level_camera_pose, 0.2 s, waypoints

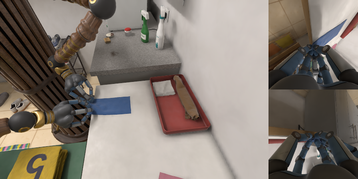R -293 589 390, 60 59 54, -15 -58 80, 18, tips 0 -18 179, 20 0 179, 0 19 179, -19 0 179. L -297 580 458, 58 67 -46, 73 -19 65, 1, tips 0 11 181, 11 -2 183, 0 -10 183, -10 2 181. Base. Camera 1419, -4 74 68, 100 5 0
R427647348560559554485442580018t500500500i500500500m500500500r500500500 L426645365558567454573481565001t500500500i500500500m500500500r500500500 B500500500

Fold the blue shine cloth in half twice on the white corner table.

R427647347561558554484442580000t500514492i479500488m500478487r521500487 L426645365558567454573481565000t500476485i462502474m501538474r532498476
